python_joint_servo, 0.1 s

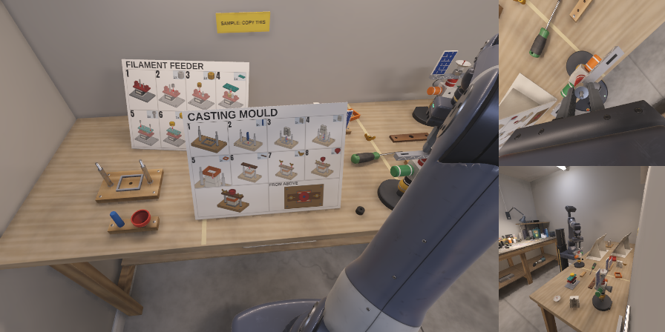R joints 44 30 62 0 87 166, 415 -344 1105, 1 -1 -100, -50 -87 0, 25. Torso joints 484. Base. Head -5 47. Camera 20 145 1510, 68 -6 -73, -9 -100 0
arm.servo_j([0.770, 0.522, 1.083, 0.001, 1.523, 2.893])
arm.gripper.move(0.025)
torso.move(0.484)
base.move(0.000, 0.000, 0.000)
head.move(-0.087, 0.820)

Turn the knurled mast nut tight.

arm.servo_j([0.769, 0.523, 1.080, 0.000, 1.526, 2.947])
arm.gripper.move(0.021)
head.move(-0.086, 0.820)
